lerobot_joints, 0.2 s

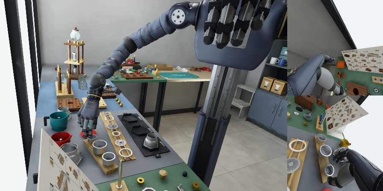R joints -12 60 -17 89 76 -28 -29, 412 -429 80, 0 0 -100, 92 40 0, 53, tips 15 13 124, 24 81 125, 6 81 125, -10 40 66, -21 39 60. L joints 88 16 -63 84 51 -97 56, 631 39 536, 0 0 -100, -100 0 0, 96, tips 15 12 123, 21 -106 124, 4 -106 125, -13 -107 122, -28 -104 102. Torso joints 899. Base. Camera 949 86 538, -83 -43 -35, -50 86 11
{"right_j1.pos": -12.3, "right_j2.pos": 59.7, "right_j3.pos": -17.1, "right_j4.pos": 89.0, "right_j5.pos": 75.8, "right_j6.pos": -28.0, "right_j7.pos": -28.8, "right_grip.pos": 55, "right_thumb_x.pos": 15.2, "right_thumb_y.pos": 12.8, "right_thumb_z.pos": 124.2, "right_index_x.pos": 23.6, "right_index_y.pos": 80.7, "right_index_z.pos": 125.2, "right_middle_x.pos": 6.1, "right_middle_y.pos": 81.1, "right_middle_z.pos": 125.3, "right_ring_x.pos": -10.2, "right_ring_y.pos": 40.2, "right_ring_z.pos": 66.0, "right_little_x.pos": -21.3, "right_little_y.pos": 39.0, "right_little_z.pos": 59.5, "left_j1.pos": 87.8, "left_j2.pos": 16.2, "left_j3.pos": -62.7, "left_j4.pos": 83.6, "left_j5.pos": 50.9, "left_j6.pos": -97.4, "left_j7.pos": 55.5, "left_grip.pos": 100, "left_thumb_x.pos": 15.1, "left_thumb_y.pos": 12.0, "left_thumb_z.pos": 123.1, "left_index_x.pos": 21.1, "left_index_y.pos": -105.7, "left_index_z.pos": 124.2, "left_middle_x.pos": 4.0, "left_middle_y.pos": -106.2, "left_middle_z.pos": 125.3, "left_ring_x.pos": -12.5, "left_ring_y.pos": -106.9, "left_ring_z.pos": 121.5, "left_little_x.pos": -28.1, "left_little_y.pos": -104.4, "left_little_z.pos": 102.2, "t1.pos": 899.4, "forward.pos": 0.0, "left.pos": 0.0, "turn_left.pos": 0.0}

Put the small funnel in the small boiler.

{"right_j1.pos": -12.0, "right_j2.pos": 59.1, "right_j3.pos": -17.3, "right_j4.pos": 88.4, "right_j5.pos": 75.7, "right_j6.pos": -27.9, "right_j7.pos": -29.4, "right_grip.pos": 55, "right_thumb_x.pos": 15.2, "right_thumb_y.pos": 12.5, "right_thumb_z.pos": 124.2, "right_index_x.pos": 23.5, "right_index_y.pos": 80.7, "right_index_z.pos": 125.2, "right_middle_x.pos": 6.1, "right_middle_y.pos": 80.5, "right_middle_z.pos": 125.3, "right_ring_x.pos": -10.3, "right_ring_y.pos": 40.3, "right_ring_z.pos": 66.1, "right_little_x.pos": -21.2, "right_little_y.pos": 39.2, "right_little_z.pos": 59.2, "left_j1.pos": 87.8, "left_j2.pos": 16.2, "left_j3.pos": -62.7, "left_j4.pos": 83.6, "left_j5.pos": 50.9, "left_j6.pos": -97.4, "left_j7.pos": 55.5, "left_grip.pos": 100, "left_thumb_x.pos": 15.1, "left_thumb_y.pos": 12.0, "left_thumb_z.pos": 123.1, "left_index_x.pos": 21.1, "left_index_y.pos": -105.7, "left_index_z.pos": 124.2, "left_middle_x.pos": 4.0, "left_middle_y.pos": -106.2, "left_middle_z.pos": 125.3, "left_ring_x.pos": -12.5, "left_ring_y.pos": -106.9, "left_ring_z.pos": 121.5, "left_little_x.pos": -28.1, "left_little_y.pos": -104.4, "left_little_z.pos": 102.2, "t1.pos": 899.4, "forward.pos": 0.1, "left.pos": 0.0, "turn_left.pos": 0.0}
